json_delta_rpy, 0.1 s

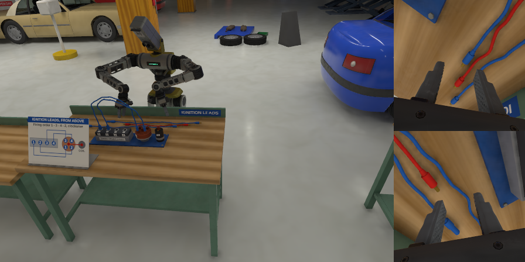R 490 -121 107, 19 -21 -96, 98 -6 21, 40. L 418 219 128, 9 29 -95, -85 -48 -22, 43. Base. Camera 1846 969 1013, -78 -29 -55, -31 95 -6

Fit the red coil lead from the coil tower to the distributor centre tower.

{"right": {"position": {"x": -4.5, "y": 6.2, "z": -3.1}, "rotation": {"roll": -2.9, "pitch": 1.6, "yaw": 2.0}, "grip": 0.40}, "left": {"position": {"x": -6.6, "y": 7.9, "z": -3.8}, "rotation": {"roll": 1.6, "pitch": 2.4, "yaw": -2.5}}}
